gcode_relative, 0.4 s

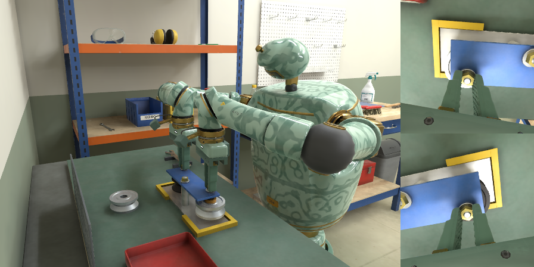R 462 -74 115, -1 0 -100, 1 -100 0, 16. L 464 96 115, 0 0 -100, -17 -98 0, 16. Base. Camera 822 716 446, -45 -85 -26, -88 47 0

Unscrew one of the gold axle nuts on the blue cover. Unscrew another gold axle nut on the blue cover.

T1 G91 G1 X0.0 Y0.3 Z0.2 A0.3 B-0.5 C51.7 S0.3
T2 G91 G1 X0.9 Y0.4 Z0.1 A0.0 B-0.2 C51.4 S0.3
